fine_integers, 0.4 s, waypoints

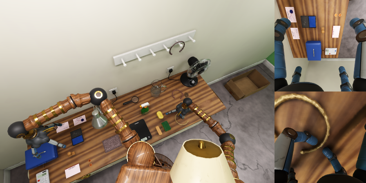R 680 13 899, 0 0 -100, 89 46 0, 26, tips 0 -23 162, 146 0 157, 0 23 162, -146 0 157. L -33 849 1378, 0 0 -100, 0 -100 0, 195, tips 0 110 179, 110 0 179, 0 -110 179, -110 0 179. Camera 23 233 2357, 44 18 -88, 36 -93 -1
67990,1283,89933,16344,26822,-37,2644,0,-2299,16195,14644,-4,15713,-1,2304,16182,-14647,2,15711,-3342,84927,137751,31408,6,-26,19540,0,10968,17887,10974,-2,17883,1,-10982,17880,-10983,-1,17879

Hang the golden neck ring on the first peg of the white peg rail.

67950,1279,89712,16352,26816,-27,1460,0,-1589,16292,14643,-4,15686,-3,1675,16288,-14644,2,15686,-3271,84972,137718,31416,-3,-22,19540,0,10968,17887,10974,-2,17883,1,-10982,17880,-10984,-1,17878
